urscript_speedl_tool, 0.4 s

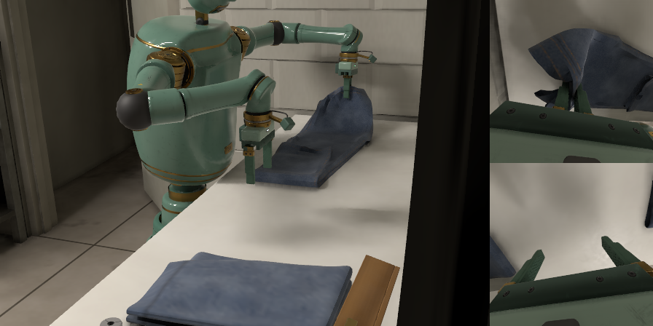R 16 551 1495, -1 100 -1, -36 -1 -93, 110. L 354 562 2298, -5 99 -13, -36 -14 -92, 11. Base. Camera 700, -1 33 94, 100 4 0

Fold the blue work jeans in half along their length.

speedl(in_tool([0.000, 0.000, 0.000, 0.00, 0.00, 0.00]), a=5) # right
rq_move(0) # right
speedl(in_tool([-0.002, 0.052, -0.053, 0.06, 0.01, 0.00]), a=5) # left
rq_move(236) # left
set_base([0.000, 0.000, 0.000])
